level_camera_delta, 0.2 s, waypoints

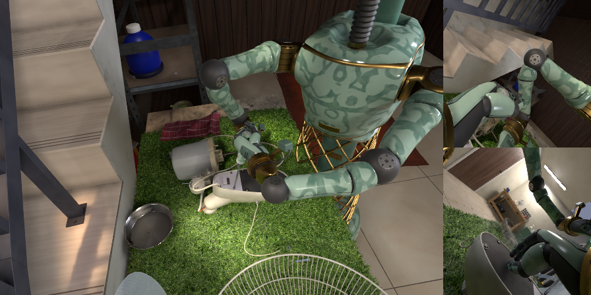R 65 639 509, 6 86 -50, 41 -48 -78, 6, tips 13 31 104, 18 50 105, 4 50 105. L 38 453 516, 36 14 92, 93 5 -37, 0, tips 30 -57 88, 16 -32 54, 4 -32 52. Camera 740, -7 71 71, 100 10 0

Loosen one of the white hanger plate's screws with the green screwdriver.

R499506500500500500522t498478503i500499500m500500500 L490504506504479500500t498495497i500497495m500498495
